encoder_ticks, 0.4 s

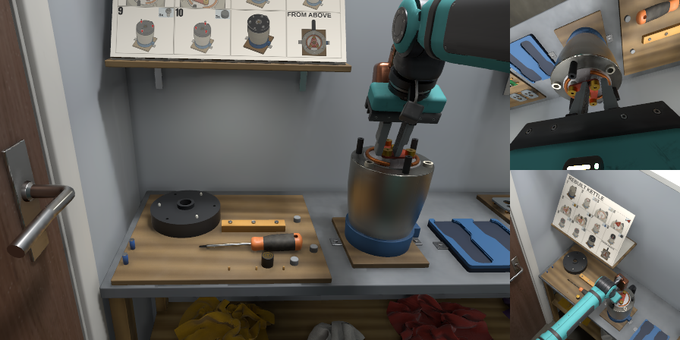R joints -15 -27 119 -1 68 4, 440 99 225, 33 7 -94, -20 98 0, 23. Base. Camera -226 185 451, 89 22 -41, 25 -97 3
1873,1736,3405,2032,2826,2094,23,0,0,2048

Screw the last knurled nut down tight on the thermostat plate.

1985,1764,3388,2230,2898,1437,23,0,0,2048
